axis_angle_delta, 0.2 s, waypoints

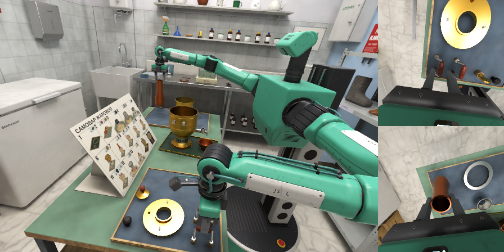R 750 -451 241, 0 0 -100, -98 19 0, 45. L 477 529 84, 0 -1 -100, -13 -99 1, 30. Base. Camera 557 852 541, -3 -90 -44, -100 0 8

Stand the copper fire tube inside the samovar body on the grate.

right position: -1.4 3.1 4.1; rotation: 0.87 -0.39 -0.30 0.1; gripper: 3.5
left position: 0.0 0.0 0.0; rotation: 0.13 -0.99 0.02 0.1
base: 0.0 0.0 0.0
